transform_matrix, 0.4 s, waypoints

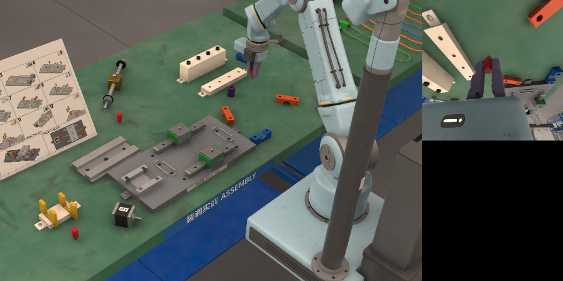R 550 -209 83, 0 0 -100, -100 1 0, 13. Base. Camera -554 1141 1217, 53 -56 -63, -70 -71 4
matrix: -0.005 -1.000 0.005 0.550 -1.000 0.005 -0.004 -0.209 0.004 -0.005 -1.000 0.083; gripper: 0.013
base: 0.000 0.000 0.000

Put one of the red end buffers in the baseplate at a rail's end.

matrix: -0.006 -1.000 0.001 0.526 -1.000 0.006 -0.002 -0.066 0.002 -0.001 -1.000 0.084; gripper: 0.000
